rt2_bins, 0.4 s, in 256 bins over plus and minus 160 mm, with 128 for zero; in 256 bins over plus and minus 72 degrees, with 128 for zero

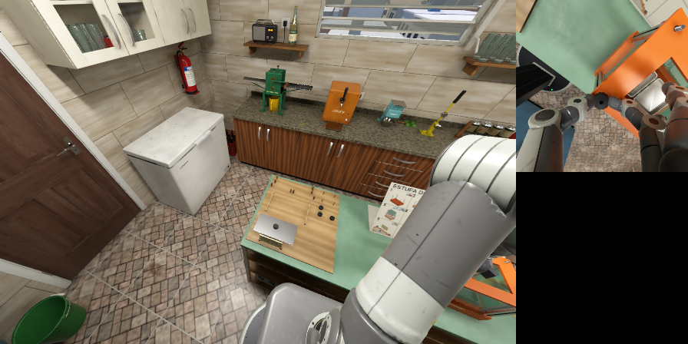R 419 -366 237, 1 -1 -100, 60 -80 2, 19, tips 0 -23 175, 30 101 173, 0 19 176, -30 103 173. Base. Camera 15 184 934, 66 24 -72, 34 -94 0

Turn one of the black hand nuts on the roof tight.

0 127 127 128 128 128 41 248 128 128 128 128 126 129 128 128 128 128 124 129 128 128 128
